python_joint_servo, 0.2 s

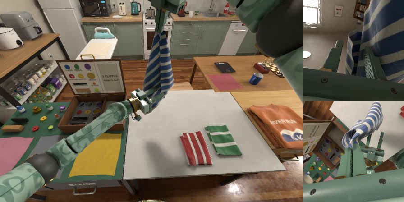R joints 108 3 -69 52 123 -126 -53, 578 -27 1394, 31 10 -95, -52 -81 -25, 2. L joints 35 20 -50 88 97 -13 -54, 551 -32 1124, 58 -81 -1, 81 58 2, 38. Torso joints 482. Base. Head 0 46. Camera 108 0 1521, 70 0 -72, 0 -100 0
right.servo_j([1.885, 0.051, -1.196, 0.900, 2.150, -2.204, -0.924])
right.gripper.move(0.002)
left.servo_j([0.610, 0.352, -0.870, 1.533, 1.688, -0.226, -0.938])
left.gripper.move(0.038)
torso.move(0.482)
base.move(0.000, 0.000, 0.000)
head.move(0.000, 0.800)

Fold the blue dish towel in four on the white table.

right.servo_j([1.886, 0.051, -1.196, 0.901, 2.150, -2.204, -0.923])
right.gripper.move(0.000)
left.servo_j([0.624, 0.335, -0.876, 1.514, 1.678, -0.224, -0.930])
